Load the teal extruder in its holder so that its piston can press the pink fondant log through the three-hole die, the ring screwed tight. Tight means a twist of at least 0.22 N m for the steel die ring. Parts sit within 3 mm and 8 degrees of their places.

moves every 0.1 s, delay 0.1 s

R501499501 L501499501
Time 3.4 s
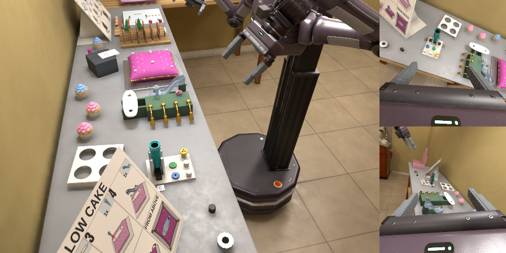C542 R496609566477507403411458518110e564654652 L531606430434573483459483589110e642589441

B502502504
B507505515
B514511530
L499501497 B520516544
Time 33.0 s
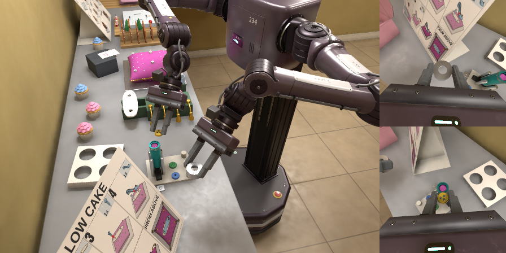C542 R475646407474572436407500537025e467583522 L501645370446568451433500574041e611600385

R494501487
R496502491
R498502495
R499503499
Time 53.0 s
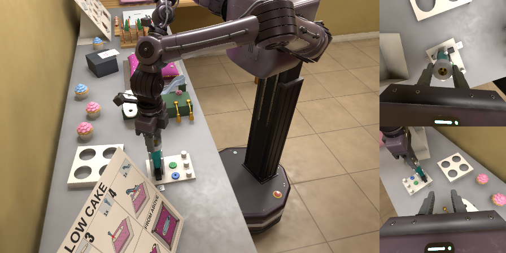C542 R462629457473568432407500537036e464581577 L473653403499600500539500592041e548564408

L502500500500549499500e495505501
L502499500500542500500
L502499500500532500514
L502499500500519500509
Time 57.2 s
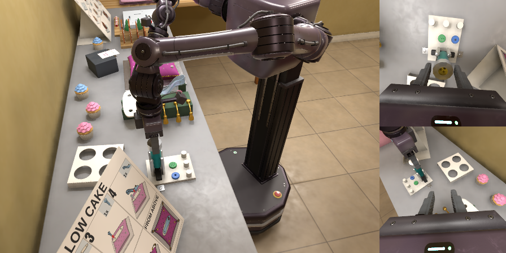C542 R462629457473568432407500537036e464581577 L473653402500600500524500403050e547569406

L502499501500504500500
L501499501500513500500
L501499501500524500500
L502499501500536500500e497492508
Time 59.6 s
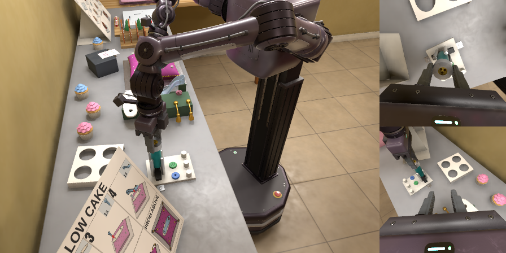C542 R462629457473568432407500537036e464581577 L473654402499600500539500592041e547565408

L503499500500549500500
L502500500500542499500e495504502
L502500500500533499514
L502499500500519499509
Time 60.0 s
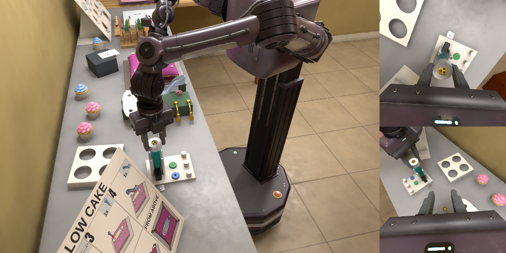C542 R462629457473568432407500537036e464581577 L473654402499600500590501544041e548564408

L502499500500508500500
hold
hold
hold
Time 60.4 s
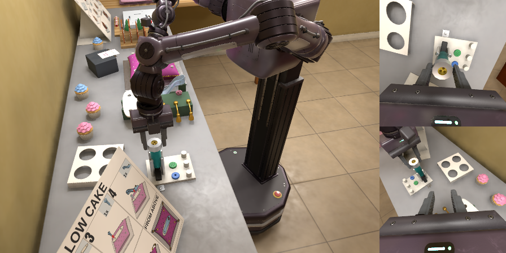C542 R462629457473568432407500537036e464581577 L473654402499600500596501526050e548564408

L501500501
hold
hold
hold
L502499500500488500500
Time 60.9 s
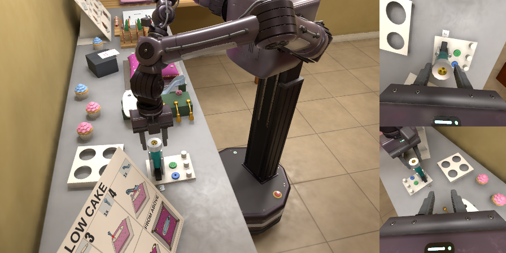C542 R462629457473568432407500537036e464581577 L473654402500600500596500526050e548564409

L502499500500473500500
L501500500500461500500
L501499500500454500500
L502499501500451500500
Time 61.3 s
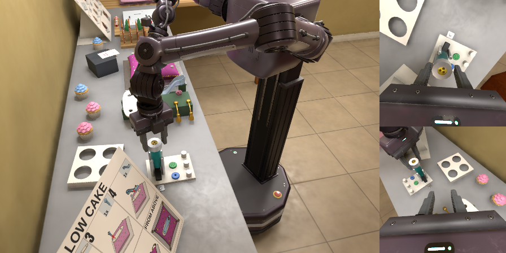C542 R462629457473568432407500537036e464581577 L473654402500600500581500559050e547566407

L501499501500450500500e496508499
L501500500500450500500e496505501
L502499500500450500500e497501502
L502499501500450500500e497501502
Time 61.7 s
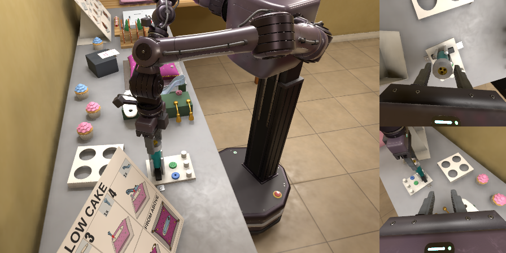C542 R462629457473568432407500537036e464581577 L473654402500600500518500598050e547569406

L501499501499450500500e496501503
L501500500499450500500e496500504
L501500500500449500500
L502499500500449500500e497503501
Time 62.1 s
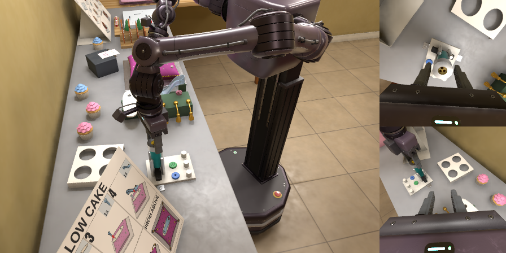C542 R462629457473568432407500537036e464581577 L473654402500600500445500584050e547569406

L502499500500450500500e498501502
L502499501500450500500e497500503
L501500501500450500500e497501503
L501499501499450500500e497502502
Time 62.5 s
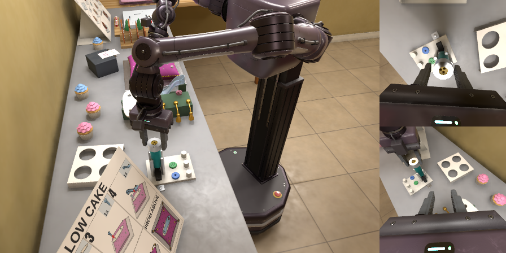C542 R462629457473568432407500537036e464581577 L473654402501600500402500521050e547569406

L502499500499450500500e497501502
L501500500500450500500e497502502
L501500501500450501500e497502502
L502499501500450500500e497502502
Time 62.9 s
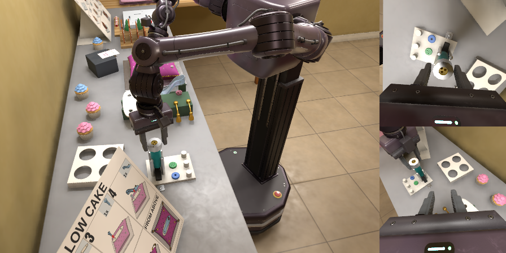C542 R462629457473568432407500537036e464581577 L473654402500600500415500448050e547569406

L502499500500449500500e497501502
L501499500500449500500e497503501
L501499500500451500500e497502502
L502500500500459500500
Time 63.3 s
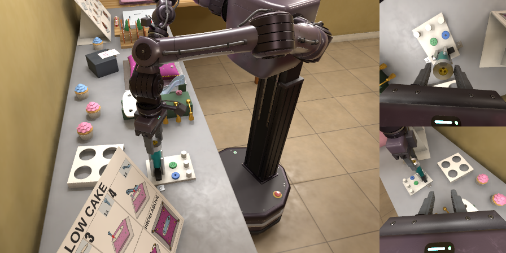C542 R462629457473568432407500537036e464581577 L473654402500600500475500403050e547569406

L502500501500468500482e498502501
L502500501500480500500
L501499501500492500500
L501499501500499500500
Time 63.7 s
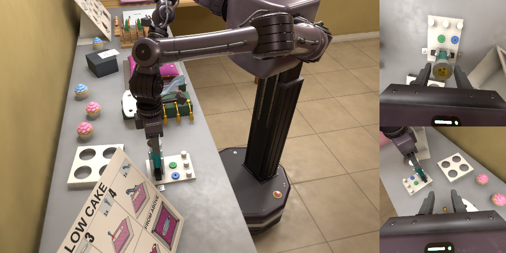C542 R462629457473568432407500537036e464581577 L473654402501600500524500403050e547569406

L501499500500504500500
L502499500500515501500
L502499501500526501500
L501499501500539500500e497492508
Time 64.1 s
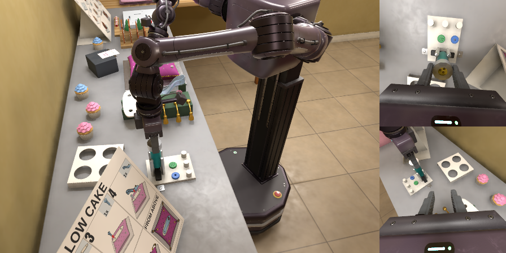C542 R462629457473568432407500537036e464581577 L473654402500600500516500401041e547569406

L501499501500549500500
L501499501500552500500
L501499501500553500500
L502499501500554500500e496501503
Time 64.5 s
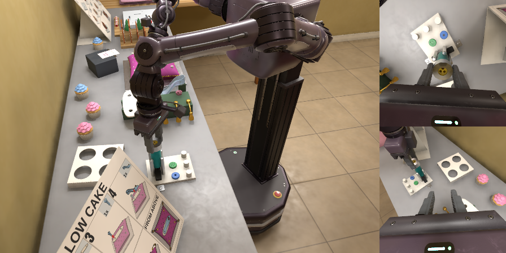C542 R462629457473568432407500537036e464581577 L473654402500600500450500414041e547565408

L502499501500554500500
L502499500500554500500e496502502
L502499501500554500500e496504500
L502499501500554499500e495505501
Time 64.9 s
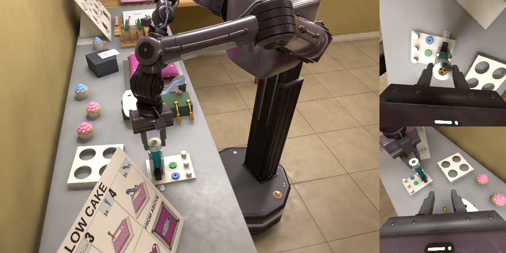C542 R462629457473568432407500537036e464581577 L473654402500600500402500478041e547564409

L502499501500554499500
L503500500501553499500e496503502
L503500500500554499500e496504501
L503499500500554499500e496503502
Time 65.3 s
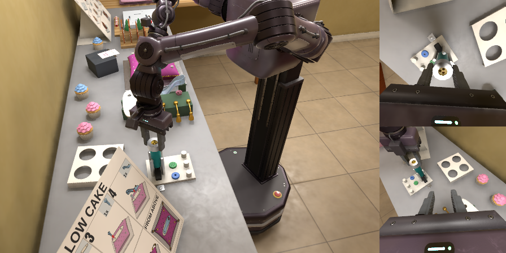C542 R462629457473568432407500537036e464581577 L473654402500600500417500556041e547564408

L503499500500554499500e496502503
L503499500500554499500e496503502
L503499500500554499500e495503502
L502500500500554499500
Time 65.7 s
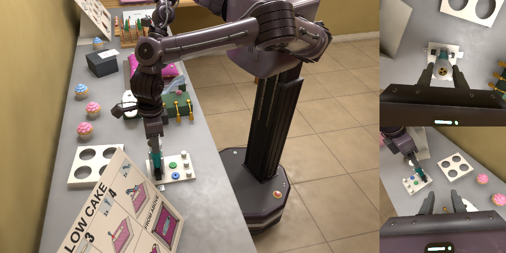C542 R462629457473568432407500537036e464581577 L473654402499600500485500599041e548565408

L502500500500552500500e496500504
L502500500500545500500e497504501
L502500500500536500500e496506500
L502500500500529499500
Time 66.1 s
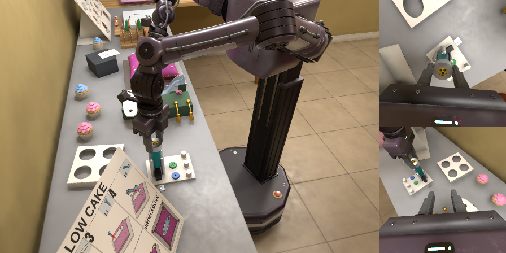C542 R462629457473568432407500537036e464581577 L473654402499600500558501582041e548564408

L502500500500524499500
L502500500500519500500e497503501
L503500500500516500500
L503500500500510500500e496505500
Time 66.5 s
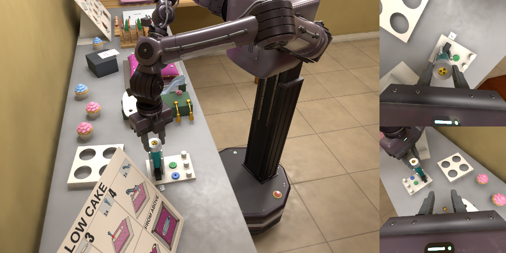C542 R462629457473568432407500537036e464581577 L473654403500600500583500556041e547564408

L502500500500505500500
hold
hold
L502500500500502500521
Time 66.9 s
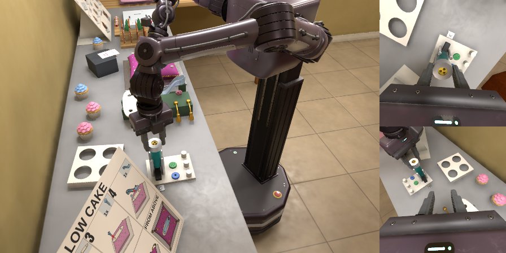C542 R462629457473568432407500537036e464581577 L473654402500600500586500550041e547565408

hold
hold
hold
L502499500500502500500
hold
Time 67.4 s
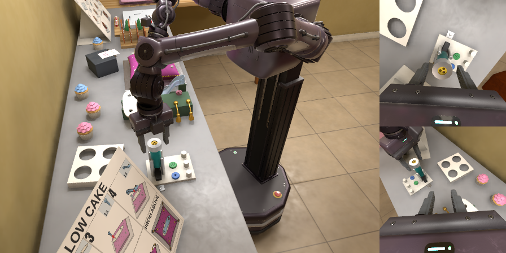C542 R462629457473568432407500537036e464581577 L473654402500600500587500549062e547565408

L501497501
L501494501
L501487501
L502479501
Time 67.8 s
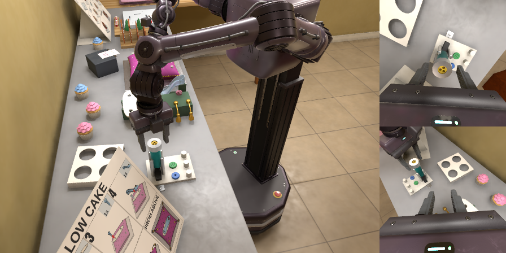C542 R462629457473568432407500537036e464581577 L473652402500600500587500548062e548565408

L505472502
L510467504
L515468506
L518474507
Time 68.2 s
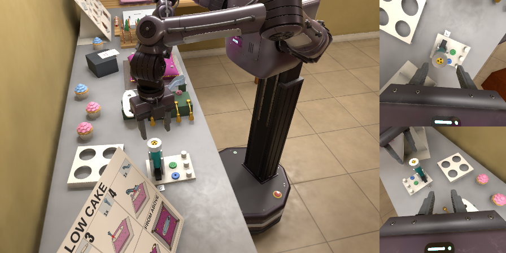C542 R462629457473568432407500537036e464581577 L476640404499600500587501548062e551559410

L515482506
L511489504
L506495503e501495503
hold
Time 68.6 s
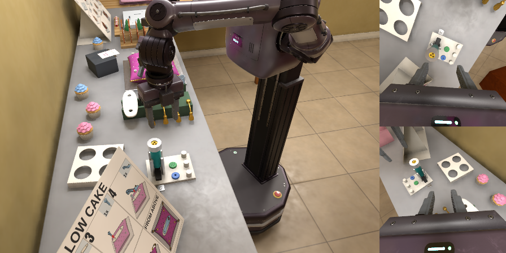C542 R463629457473568432407500537036e464581577 L481633406500600500587500548062e557554409

hold
hold
hold
hold
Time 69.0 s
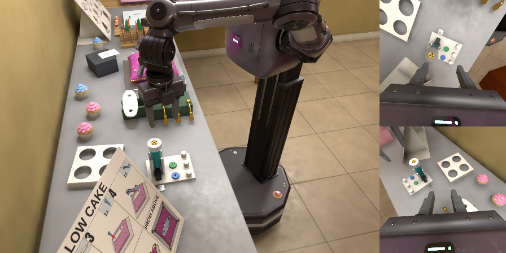C542 R462629457473568432407500537036e464581577 L481633406500600500587500548062e557553410

hold
hold
hold
hold
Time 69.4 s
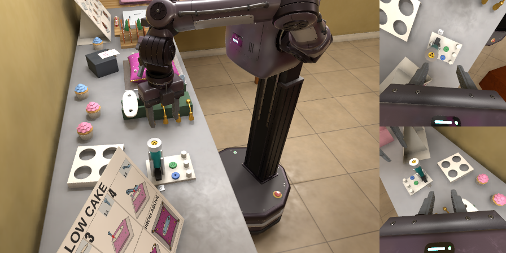C542 R462629457473568432407500537036e464581577 L481633406500600500587500548062e557553410

done
